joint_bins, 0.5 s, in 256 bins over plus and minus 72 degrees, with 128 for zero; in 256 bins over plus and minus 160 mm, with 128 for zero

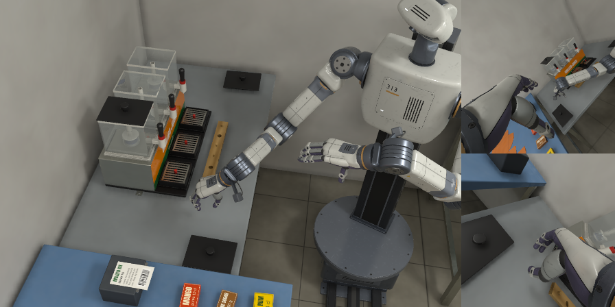R joints 25 27 -5 87 -7 -88 49, 592 -458 121, -3 -9 -99, 61 -79 5, 40, tips 15 19 125, 24 74 126, 6 74 125, -10 40 66, -22 39 59. L joints 84 7 -42 69 97 -82 -31, 573 -88 525, 0 -36 -93, 0 93 -36, 96, tips 15 12 123, 21 -106 124, 4 -106 125, -13 -107 122, -28 -104 102. Torso joints 688. Base. Camera 1471 165 1527, -59 -35 -73, -52 85 1

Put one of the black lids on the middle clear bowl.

157 106 122 76 109 138 159 107 128 128 128 128 128 128 128 128 128 128 128 128 128 128 128 128 128 128 128 128 128 128 255 128 128 128 128 128 128 128 128 128 128 128 128 128 128 128 128 128 128 128
